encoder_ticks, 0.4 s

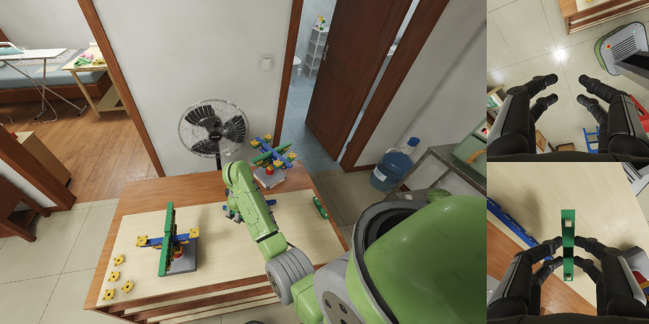R joints -1 -14 60 62 128 137 4, 490 -192 971, 1 -1 -100, -58 81 -1, 12, tips 18 -13 146, 18 15 146, -18 15 146, -18 -14 146. L joints 51 -23 79 58 64 -153 70, 328 499 1045, 0 0 -100, -55 -84 0, 31, tips 18 24 146, 18 -23 146, -18 -24 147, -18 24 146. Torso joints 833. Base. Head -25 45. Camera 107 -34 1683, 64 -30 -70, -42 -91 0
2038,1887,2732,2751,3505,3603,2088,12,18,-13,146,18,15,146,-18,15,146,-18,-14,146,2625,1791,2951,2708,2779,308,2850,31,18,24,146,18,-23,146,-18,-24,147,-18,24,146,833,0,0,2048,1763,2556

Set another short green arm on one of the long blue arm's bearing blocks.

1907,1960,2776,2699,3391,3758,2260,0,18,0,141,18,-4,138,-18,-5,137,-18,4,138,2625,1791,2951,2708,2780,308,2850,32,18,24,147,18,-23,146,-18,-24,147,-18,23,146,833,0,0,2048,1764,2556
